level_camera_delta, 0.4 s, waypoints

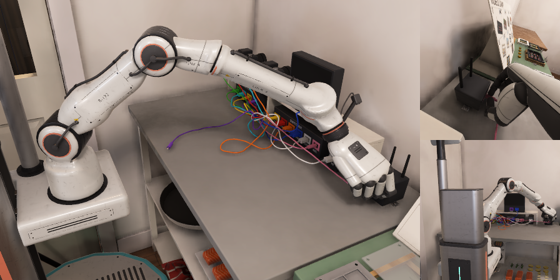R 428 612 766, 31 93 17, 48 0 -88, 0, tips 22 53 154, 26 77 157, 9 64 89, -14 61 80, -31 59 72. Base. Camera 1504, 0 51 86, 100 1 0

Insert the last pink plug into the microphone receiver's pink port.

R507498503495500509501t508531482i507473479m500500500r499500500l501499501 B500500500
